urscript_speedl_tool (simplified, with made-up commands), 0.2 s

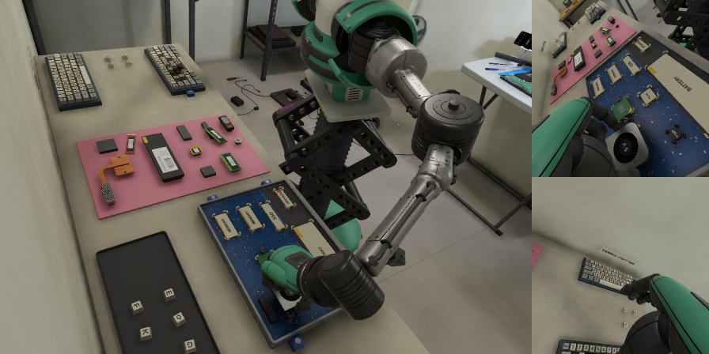R -198 330 1012, 0 100 0, -99 0 -17, 96, tips 15 -12 123, 21 106 124, 4 106 125, -13 107 122, -28 104 102. L 119 565 332, 1 100 1, 47 0 -88, 33, tips 15 -14 124, 15 -80 126, 6 -45 63, -10 -43 56, -22 -42 51. Base. Camera 620, 9 67 73, 99 -14 0

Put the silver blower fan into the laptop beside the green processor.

right: speedl(in_tool([0.000, 0.000, 0.000, 0.00, 0.00, 0.00]), a=5)
right: rq_move(0)
right: set_thumb([0.000, 0.000, 0.000])
right: set_index([0.000, 0.000, 0.000])
right: set_middle([0.000, 0.000, 0.000])
right: set_ring([0.000, 0.000, 0.000])
right: set_little([0.000, 0.000, 0.000])
left: speedl(in_tool([0.006, 0.009, 0.022, 0.00, 0.00, -0.02]), a=5)
left: rq_move(207)
left: set_thumb([0.000, 0.000, 0.000])
left: set_index([0.000, 0.000, 0.000])
left: set_middle([0.000, 0.000, 0.000])
left: set_ring([0.000, 0.000, 0.000])
left: set_little([0.000, 0.000, 0.000])
set_base([0.000, 0.000, 0.00])
